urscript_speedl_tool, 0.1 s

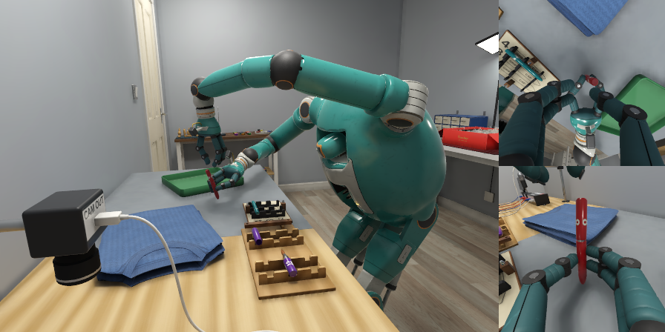R -130 299 1035, -52 30 -80, -84 1 55, 8, tips 0 -13 145, 12 13 146, -12 12 147. L -133 196 997, 5 99 12, -83 -3 55, 21, tips 0 20 146, 12 -19 147, -12 -19 147. Base. Camera 365, -1 21 98, 100 4 0

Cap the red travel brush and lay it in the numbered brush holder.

speedl(in_tool([-0.014, 0.040, -0.017, -0.08, 0.15, 0.01]), a=5) # right
rq_move(255) # right
set_thumb([0.000, 0.000, 0.000]) # right
set_index([0.000, 0.000, 0.000]) # right
set_middle([0.000, 0.000, 0.000]) # right
speedl(in_tool([-0.029, 0.034, 0.016, 0.11, -0.01, 0.00]), a=5) # left
rq_move(212) # left
set_thumb([0.000, 0.000, 0.000]) # left
set_index([0.000, 0.000, 0.000]) # left
set_middle([0.000, 0.000, 0.000]) # left
set_base([0.000, 0.000, 0.00])
